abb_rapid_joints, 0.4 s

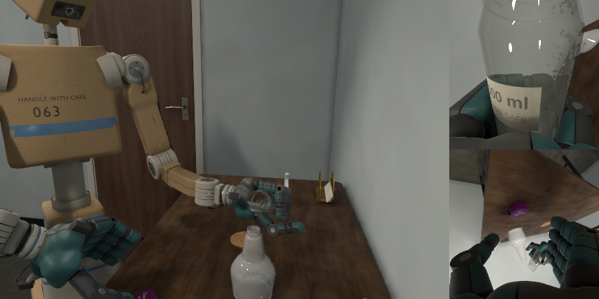R joints 31 4 75 57 -91 -140, 563 8 117, 1 79 -62, -91 26 32, 109, tips 0 -69 180, 43 66 184, 14 66 184, -14 66 184, -43 66 184. L joints 5 12 91 109 35 -73, 638 459 180, 84 55 0, 23 -35 -91, 0, tips 0 54 182, 43 32 138, 14 32 138, -14 32 138, -43 32 138. Torso joints 535. Camera 1205 -149 547, -81 54 -25, 56 83 -1
T_ROB_R: MoveAbsJ [30.7,3.8,75.3,56.8,-91.3,-140.1], vmax, fine, tool0;
T_ROB_R: g_MoveTo 108.9;
T_ROB_R: Set_thumb [0.0,-69.0,180.4];
T_ROB_R: Set_index [42.7,65.7,183.9];
T_ROB_R: Set_middle [14.2,65.7,183.9];
T_ROB_R: Set_ring [-14.2,65.7,183.9];
T_ROB_R: Set_little [-42.7,65.7,183.9];
T_ROB_L: MoveAbsJ [5.1,12.2,91.0,108.8,35.1,-73.4], vmax, fine, tool0;
T_ROB_L: g_MoveTo 0.0;
T_ROB_L: Set_thumb [0.0,53.9,181.5];
T_ROB_L: Set_index [42.7,32.4,138.4];
T_ROB_L: Set_middle [14.2,32.4,138.3];
T_ROB_L: Set_ring [-14.2,32.4,138.3];
T_ROB_L: Set_little [-42.7,32.4,138.4];
Set_torso [534.9];

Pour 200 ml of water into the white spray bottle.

T_ROB_R: MoveAbsJ [30.7,3.9,75.2,56.9,-91.3,-140.1], vmax, fine, tool0;
T_ROB_R: g_MoveTo 109.9;
T_ROB_R: Set_thumb [0.0,-69.2,180.3];
T_ROB_R: Set_index [42.7,66.1,183.9];
T_ROB_R: Set_middle [14.2,65.3,183.4];
T_ROB_R: Set_ring [-14.2,65.3,183.4];
T_ROB_R: Set_little [-42.7,66.1,183.9];
T_ROB_L: MoveAbsJ [0.5,13.7,95.7,110.2,33.5,-57.9], vmax, fine, tool0;
T_ROB_L: Set_thumb [0.0,52.6,181.6];
T_ROB_L: Set_index [42.7,33.9,136.4];
T_ROB_L: Set_middle [14.2,33.9,136.4];
T_ROB_L: Set_ring [-14.2,33.9,136.4];
T_ROB_L: Set_little [-42.7,33.3,137.5];
